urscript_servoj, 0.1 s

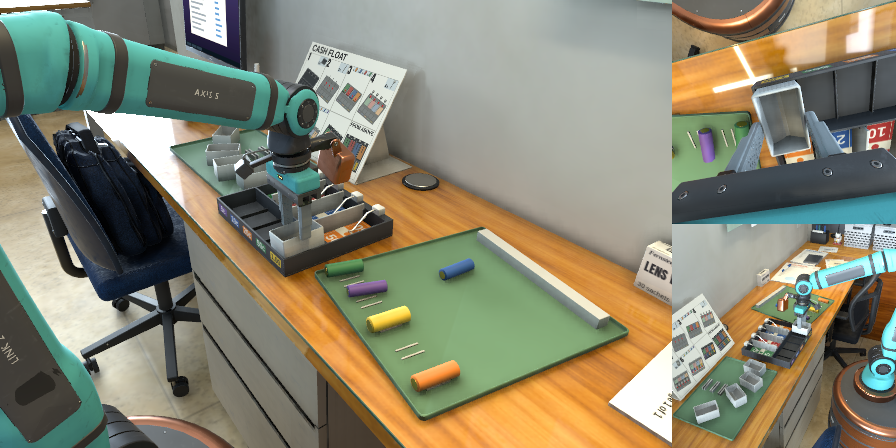R joints -29 -13 124 0 67 17, 450 211 80, 3 1 -100, -21 98 0, 54. Camera 198 -577 561, 34 80 -50, 92 -39 0
servoj([-0.5002, -0.2328, 2.1700, -0.0061, 1.1744, 0.2932])
rq_move(130)

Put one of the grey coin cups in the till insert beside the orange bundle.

servoj([-0.4909, -0.2078, 2.1828, 0.0010, 1.1697, 0.2814])
rq_move(152)
